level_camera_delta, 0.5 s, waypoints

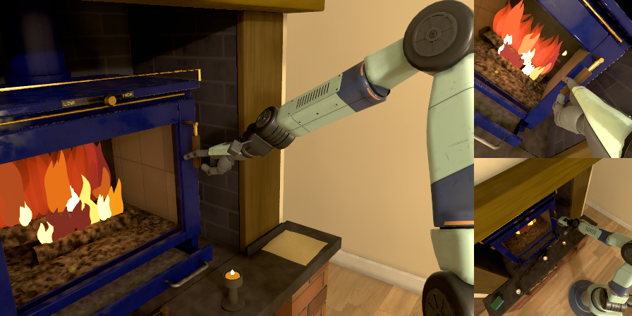R -60 357 933, -24 95 20, -76 -31 58, 0, tips 26 84 87, 28 147 92, 5 40 64, -9 37 58, -21 38 55. Camera 1332, 0 30 95, 100 1 0

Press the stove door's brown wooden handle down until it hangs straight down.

R500503492499503501500t501500500i487489513m500500500r500500500l500500500
